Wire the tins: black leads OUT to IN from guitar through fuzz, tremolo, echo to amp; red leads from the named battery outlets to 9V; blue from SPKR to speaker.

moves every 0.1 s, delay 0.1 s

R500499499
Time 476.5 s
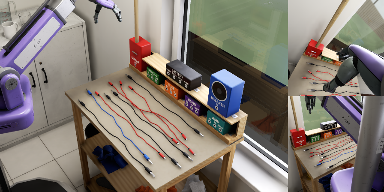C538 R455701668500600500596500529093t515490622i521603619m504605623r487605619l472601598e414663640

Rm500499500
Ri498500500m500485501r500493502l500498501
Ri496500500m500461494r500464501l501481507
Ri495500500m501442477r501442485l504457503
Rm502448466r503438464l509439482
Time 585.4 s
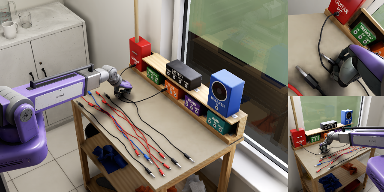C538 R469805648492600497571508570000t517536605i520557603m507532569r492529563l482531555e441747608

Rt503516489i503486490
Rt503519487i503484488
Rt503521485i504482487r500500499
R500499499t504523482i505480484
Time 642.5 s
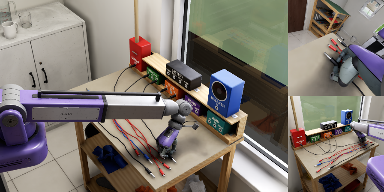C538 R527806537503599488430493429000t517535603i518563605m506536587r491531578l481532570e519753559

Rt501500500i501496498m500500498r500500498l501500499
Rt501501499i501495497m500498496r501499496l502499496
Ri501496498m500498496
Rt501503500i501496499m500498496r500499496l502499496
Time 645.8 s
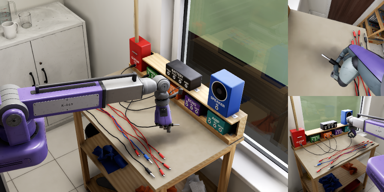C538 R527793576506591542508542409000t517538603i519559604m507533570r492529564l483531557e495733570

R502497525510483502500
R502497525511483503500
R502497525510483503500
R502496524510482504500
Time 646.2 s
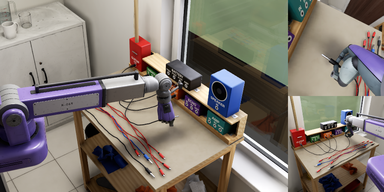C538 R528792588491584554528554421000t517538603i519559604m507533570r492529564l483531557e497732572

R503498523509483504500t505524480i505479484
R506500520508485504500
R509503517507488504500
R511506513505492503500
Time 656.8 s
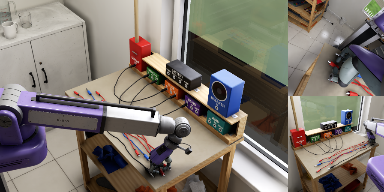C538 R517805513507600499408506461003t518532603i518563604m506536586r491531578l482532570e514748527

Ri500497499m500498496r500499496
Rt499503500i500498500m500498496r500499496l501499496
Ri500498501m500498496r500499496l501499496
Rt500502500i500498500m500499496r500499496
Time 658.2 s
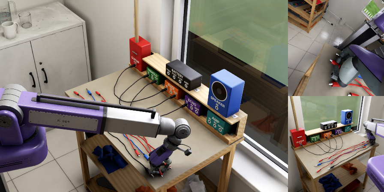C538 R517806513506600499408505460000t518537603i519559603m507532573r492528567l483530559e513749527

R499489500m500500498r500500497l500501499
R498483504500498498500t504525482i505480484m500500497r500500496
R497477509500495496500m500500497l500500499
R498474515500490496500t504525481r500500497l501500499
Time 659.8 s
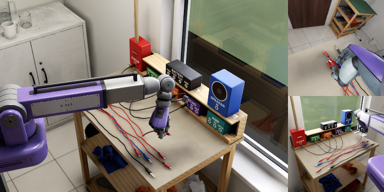C538 R523775544519597516459522411000t518538604i519557603m507533571r492529564l483531557e497720555

R508498532505482497500
R509500532505482497500
R509501533505481497500
R508504532505481498500
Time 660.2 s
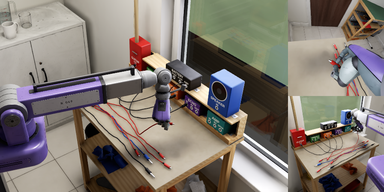C538 R527774558517595527485529406000t518538604i519557603m507533571r492529564l483531557e495719563

R508506531505482498500t504524479m500499499
R509510530505482498500
R509513529506482499500
R509515529506482499500
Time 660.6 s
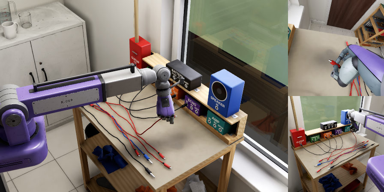C538 R530777572511592536511535407000t518538604i519557603m507532570r492529564l483531557e495721569

R509517528506482499500
R509518527505482499500
R510519527506482500500
R511518525505483501500
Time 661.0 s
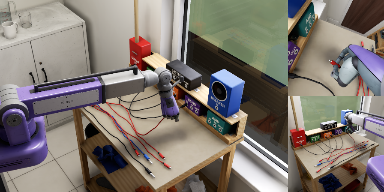C538 R534784584501589545534542416000t518539604i519557603m507532570r492529564l483531557e497727574

R512516522504485501500
R513513517503489500500
R512510512503494500500
R508505505
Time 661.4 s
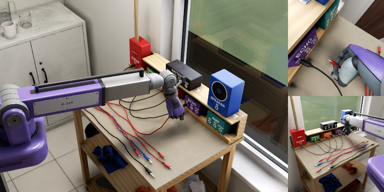C538 R538791594490587549550547427000t518539604i519557603m507532570r492529564l483531557e503733578

hold
hold
hold
hold
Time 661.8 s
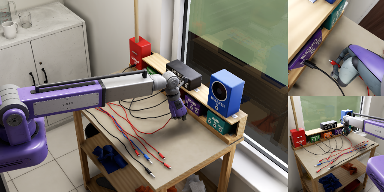C538 R541793595489586550551548429000t518539604i519557603m507532570r492529564l483531557e506734578

Rt504524478i505480484
hold
hold
hold
hold
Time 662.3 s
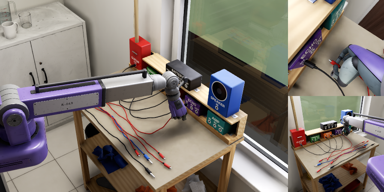C538 R541793595489586550551548429000t518539604i519557603m507532570r492529564l483531557e506734578

R505500503500500498500
R510502507500500497500
R515503511500500497500
R517503512500501497500
R517502512
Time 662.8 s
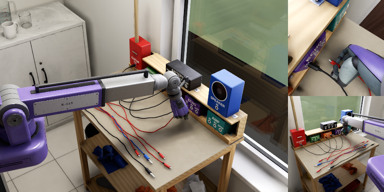C538 R544794598492586550553546429000t518539604i519557603m507532570r492529564l483531557e508736581

R514500510
R510499507
R506499504
R504499502
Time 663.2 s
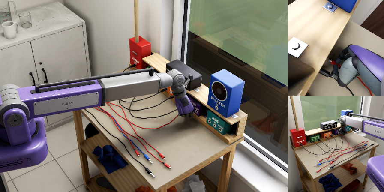C538 R551795603493587550553545428000t518539604i519557603m507532570r492529564l483531557e513737585

R504498502501500499500
R505496502
R505495502
R506495502
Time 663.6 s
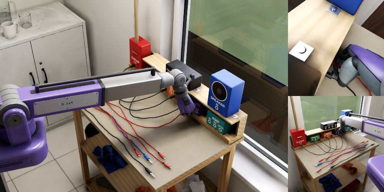C538 R553795604494586550553545428000t518539604i519557603m507532570r492529564l483531557e515737586

R506496503
R506497504
R506498504
R506498504
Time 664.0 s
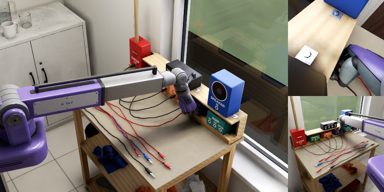C538 R554794605494586550553545428000t517539604i519557603m507532570r492529564l483531557e517736587

R506498504
Rt505523480i505479482
hold
R505499503
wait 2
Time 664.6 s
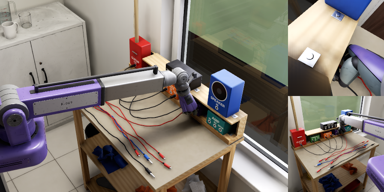C538 R555793605494586550553545428000t514539604i519557603m507532570r492529564l483531557e518736588

R504499503t504513491i503488492
R503499502t501500500i499500500r500500501
R502499501t500499500i500501500r500500501
R500500500r500500499
R498500499t500499500i500501500r500500499
R496499498t500498500
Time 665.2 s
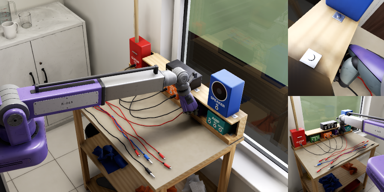C538 R556793606494586550553545428000t514538604i519559603m507532570r493529565l483531557e518736588

R495498496t500494501i499505501m500500501r500500501l500500501
R494497494t502492500i499507501m500500503r499500503l499500502
R494494492t503495500i499506502m500502511r499502509l499500508
R494491490t503499500i500501501m500502508l500499508
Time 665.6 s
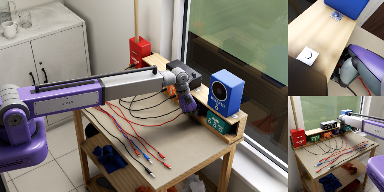C538 R554793605494586550553545428000t515532605i518563604m507532571r492529566l483531557e516735587

R491487485499502500500t502499500i500501501m500501508l500501509
R487484479498505500500m500501506r500501504l500501505
R480485470496510500500i500501500m500501506r500501503l500502505
R475489464494514499500m500501503l500501502
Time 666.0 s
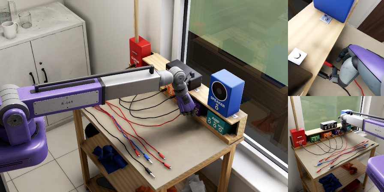C538 R551789599496587549551544426005t518530604i518566606m507533581r492531575l482531567e513731583

R473493461493517499500m499501503r500500502l500501502
R472494460493519500500m499502503l500501502
R472496460493519501500m500501502
R472497460492519502500m500501501
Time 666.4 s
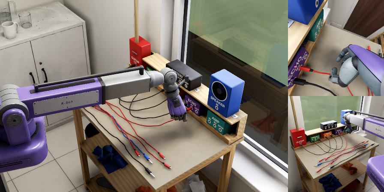C538 R541785584507591542533537413006t518529604i518566605m506535586r492531578l482532569e502728576

R472498460492519502500l500500501
R472498460492520502500
R473499460493520503500
R473499460493519504500
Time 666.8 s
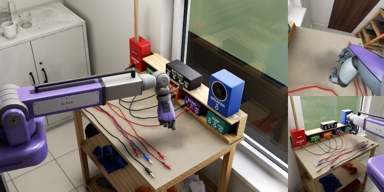C538 R530785567515594529508528404007t518529604i518566606m506536586r492531579l482532571e494728569

R473500460493519504500
R473501460493519504500
R474502461494520505500
R474504462495519506500
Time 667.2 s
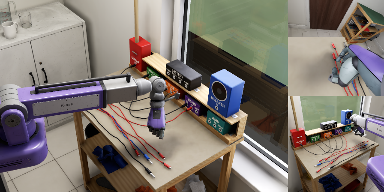C538 R519785551517597516481519404007t518529604i518566606m506536586r492531579l482532571e489729561

R474508462495519506500
R475511463495519506500
R476512463495520506500
R476513464496520506500
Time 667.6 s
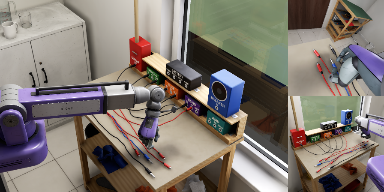C538 R509788535512599506455511411007t518529604i518566606m506536586r492531579l482532571e488732552

R479514467496518506500
R483515471497515506500
R492516477498511505500
R499516486499507503500
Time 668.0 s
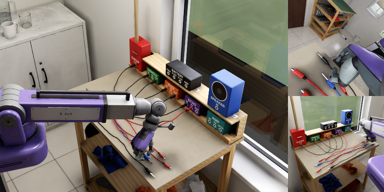C538 R500794521505600499433502425007t518529604i518566606m506536586r492531579l482532571e489739541

R502510494
hold
R500500499
hold
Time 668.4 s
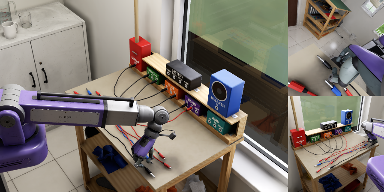C538 R500798518502600498429500430007t518529604i518566606m506536586r492531579l482532571e492743538

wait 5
R502503499500502500500
R504506498500503500500
R504509496
R503510495
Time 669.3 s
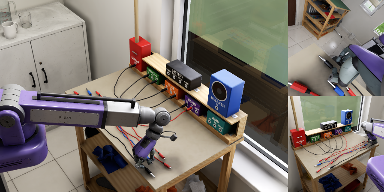C538 R501800517502600497427500432007t518529604i518566606m506536586r492531579l482532571e493744537

R502511496
R502512498
R501511499
R500508500
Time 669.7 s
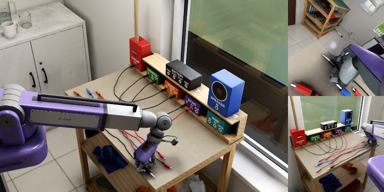C538 R503805516502600497427500432007t518529604i518566606m506536586r492531579l482532571e495748536

hold
hold
R500502500t500502500i500499501
Rt500505500i500496500
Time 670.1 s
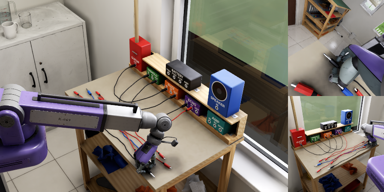C538 R502806516502600497427500432006t518529604i518566604m506536586r492531579l482532571e495750536

hold
Ri500496500
Ri500496500
Rt500502500i501496500
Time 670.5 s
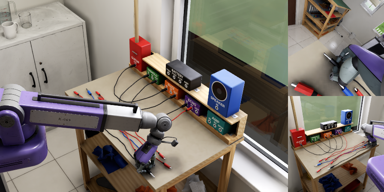C538 R503806516502600497427500432000t518534604i518562604m506536586r492531579l482532571e495750536

Rt499500500i500500501
Rt500500499i500499499m500500499r500500498l501500499
Rt500502498i500498498m500498496r500499496l501499496
Ri500498499
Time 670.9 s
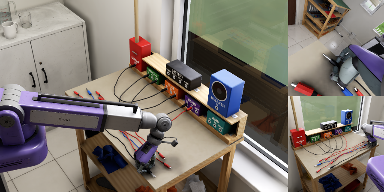C538 R503806516502600497427500432000t518534603i519560603m506536586r492531578l482532570e495750536

Rt500503499i500496499m500498496r500499496l501499496
Rm500498496r500499496l501499496
Rm500498496r500499496
Rm500499496r500499496l501500496
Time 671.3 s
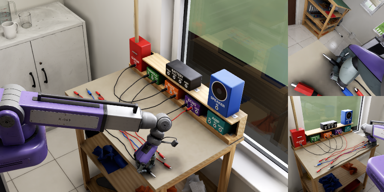C538 R502806516502600497427500432000t518535603i519560603m506533581r492530573l483531565e495750536

Rm500499496r500499496l501500497
hold
Rm500500497r500499496l500500498
hold
R500500500t501508496i502491496m500501498r500501498l501500500
R500498500t502516490i504483489l501500501
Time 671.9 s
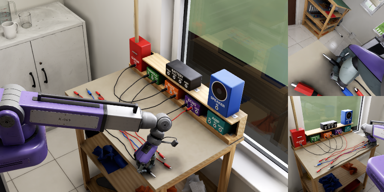C538 R503806516502600497427500432000t518535603i519560603m506532575r492528568l483531560e495750536

R499495500t503523485i505478483m500500498r499501498l501500500
R499492499m500500497r499500497l500500499
R498487501500499500500t503524483i505478482r499500496l500500498
R496480504500497500500t504524483m500500497r500500496
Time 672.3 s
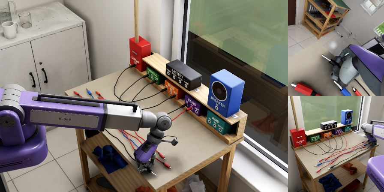C538 R502804516502600497427500431000t517536603i519558603m507533572r492529567l483531559e495749536

R498475509500494499500l501500499
R506473514500489499500
R515473517500484499500
R520473519500481498500
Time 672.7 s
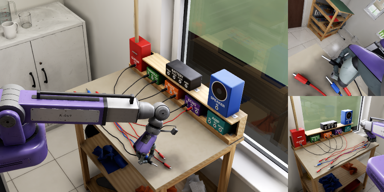C538 R504794521503600498436500423000t517537604i519558603m507533570r492529564l483531557e492741540

R523473520500480498500
R524473521500480498500
R524474522501480498500
R525475522501480498500
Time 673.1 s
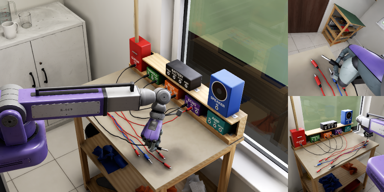C538 R513783529506600499459502409000t517537604i519558604m507533570r492529564l483531557e494732549

R525480523501480498500
R525485525501480498500
R525492527501480497500
R526499527501480497500
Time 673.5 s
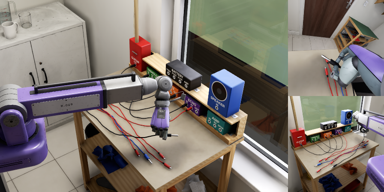C538 R524776540508600502487503401000t517537604i519558604m507533570r492529564l483531557e496724558

R527506526501480498500
R528512524502480498500
R529516523502480498500
R530519522502480498500
